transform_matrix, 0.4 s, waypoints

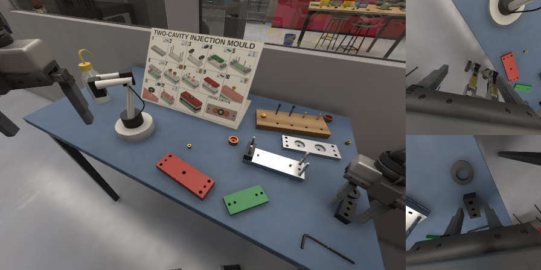R 237 -359 866, -17 19 -97, -76 -65 0, 45. L 349 250 1070, 0 0 -100, 20 -98 0, 110. Base. Camera 121 -5 1253, 70 -5 -71, -6 -100 0
right matrix: 0.630 -0.758 -0.171 0.237 -0.733 -0.652 0.192 -0.359 -0.257 0.004 -0.966 0.866; gripper: 0.045
left matrix: 0.981 0.196 -0.001 0.349 0.196 -0.981 0.002 0.250 -0.001 -0.002 -1.000 1.070; gripper: 0.110
base: 0.000 0.000 0.000

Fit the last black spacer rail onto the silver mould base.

right matrix: 0.630 -0.758 -0.170 0.237 -0.733 -0.652 0.193 -0.359 -0.257 0.003 -0.966 0.866; gripper: 0.005
left matrix: 0.981 0.196 -0.001 0.349 0.196 -0.981 0.002 0.250 -0.001 -0.002 -1.000 1.071
